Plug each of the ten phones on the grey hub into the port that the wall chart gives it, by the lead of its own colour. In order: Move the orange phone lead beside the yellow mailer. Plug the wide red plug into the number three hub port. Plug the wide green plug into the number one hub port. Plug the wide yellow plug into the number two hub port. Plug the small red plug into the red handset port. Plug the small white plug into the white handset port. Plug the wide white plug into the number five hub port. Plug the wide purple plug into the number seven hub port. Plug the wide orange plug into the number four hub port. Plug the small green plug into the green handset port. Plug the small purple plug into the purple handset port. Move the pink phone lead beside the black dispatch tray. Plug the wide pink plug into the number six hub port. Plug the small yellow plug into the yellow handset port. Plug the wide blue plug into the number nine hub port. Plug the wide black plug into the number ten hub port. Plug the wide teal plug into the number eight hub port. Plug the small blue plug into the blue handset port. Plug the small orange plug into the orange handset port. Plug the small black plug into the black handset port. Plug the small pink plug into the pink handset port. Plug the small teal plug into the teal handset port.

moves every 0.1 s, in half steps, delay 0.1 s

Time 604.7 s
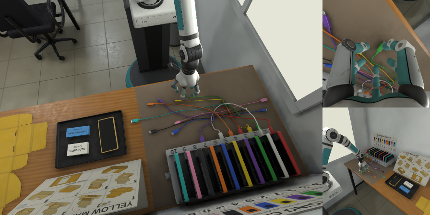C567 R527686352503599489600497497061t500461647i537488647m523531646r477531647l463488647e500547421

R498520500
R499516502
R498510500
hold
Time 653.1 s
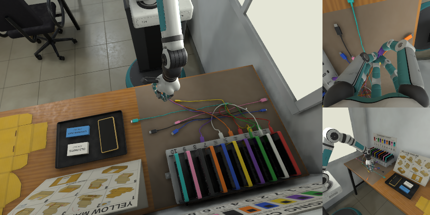C567 R502671337488598486572518567000t500493647i536488646m508507647r497504650l490496652e491544422

R533472498474472496500t500509495i495502498m491492494r508489493l518506491
R537474499476472496500l517506491
R536476497476472496500l518506491
R538480495476472496500r507490494l517506492
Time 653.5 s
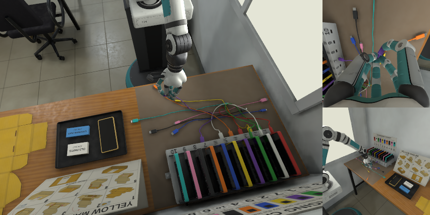C567 R509666336494595469560528575000t500493647i536488646m508507647r498504649l491496652e491540429

R539484492478472495500r507489493
R541486490478472493500t500510495i493503498m490491493r508488493l519507490
R543490489478472493500t500511494i492503497m490490492r509487491l520507489
R544492487476472496500i491504497m489490491r510486491l521508488
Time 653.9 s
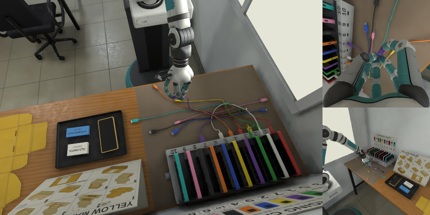C567 R518662333506588453544540580000t500493647i536488646m508507647r498504649l491496652e492538433

R546494487476472496500t500508495i495502498m491492494r507489493l517506491
R548498486478472493500
R548500484477472491500t500509495l518506491
R547500482477472491500i493503498m491491493r509488493l519507490
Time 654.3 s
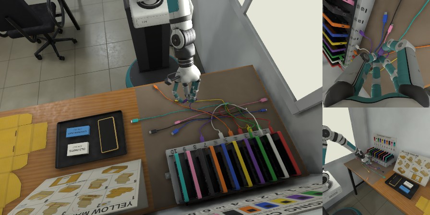C567 R531661329523577441526554580000t500493647i536487646m508506647r497504649l490496652e493539432

R547502482478472493500t500511494i492504497m490490492r509487491l521508489
R547504482475472492500i491504497r510486491
R549506480475472490500t500511494
R548506478477472489500
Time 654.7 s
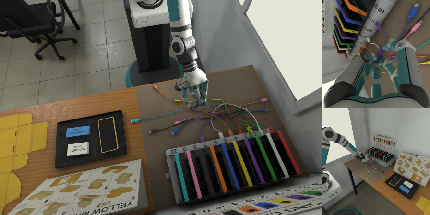C567 R543662324540564435513566574000t500494647i536488646m508506647r498504650l490497652e496543425

R548506478477474489500
R548506478477474489500l521507489
R548506478474474488500
R546506476474476486500
